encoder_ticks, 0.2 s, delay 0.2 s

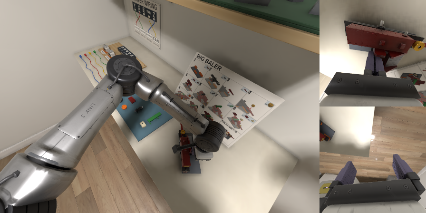R joints 143 72 -114 134 119 -99 61, 317 -317 318, 0 0 -100, 0 -100 0, 94. L joints 97 14 -110 107 91 -71 -145, 430 -10 73, 0 0 -100, 84 55 0, 2. Torso joints 423. Base. Head 34 54. Camera 221 41 603, 49 33 -81, 55 -83 0
3673,2868,749,3570,3406,925,2737,94,3147,2210,799,3269,3084,1242,397,2,423,0,0,2048,2431,2662

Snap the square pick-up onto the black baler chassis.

3673,2868,749,3570,3406,925,2737,94,3142,2209,796,3267,3077,1245,397,0,423,0,0,2048,2430,2662
